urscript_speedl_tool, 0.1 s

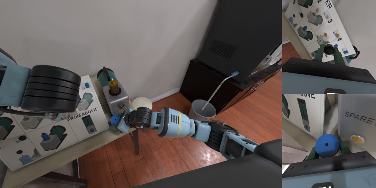R -144 511 280, -74 63 25, 32 0 95, 55. L -267 265 226, -57 67 47, 28 -38 88, 30. Base. Head -12 46. Camera 1305, 0 72 69, 100 0 0

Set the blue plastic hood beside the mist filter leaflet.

speedl(in_tool([-0.017, 0.006, 0.016, 0.00, 0.00, 0.00]), a=5) # right
rq_move(151) # right
speedl(in_tool([0.000, 0.000, 0.000, 0.00, 0.00, 0.00]), a=5) # left
rq_move(207) # left
set_base([0.000, 0.000, 0.00])
set_head([0.00, 0.00])
